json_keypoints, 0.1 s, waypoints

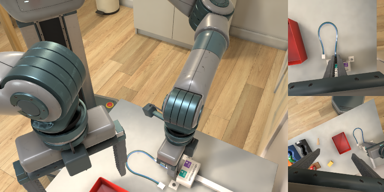R 734 -104 1033, 0 0 -100, 0 100 0, 128. L 697 124 820, -1 0 -100, -54 84 0, 9. Base. Camera 976 -106 1496, -61 31 -73, 47 88 -1
{"right": {"points": [734.1, -103.4, 1152.6, 733.9, -177.6, 1032.7, 734.0, -29.6, 1032.6]}, "left": {"points": [697.4, 124.8, 940.4, 689.0, 136.4, 820.4, 704.6, 112.1, 820.4]}, "base": [0.0, 0.0, 0.000]}

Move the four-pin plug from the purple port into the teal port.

{"right": {"points": [734.4, -103.4, 1152.4, 734.2, -177.5, 1032.5, 734.3, -29.5, 1032.3]}, "left": {"points": [700.7, 128.0, 940.3, 695.1, 135.6, 820.3, 706.0, 118.8, 820.4]}, "base": [-0.3, 0.0, 0.000]}
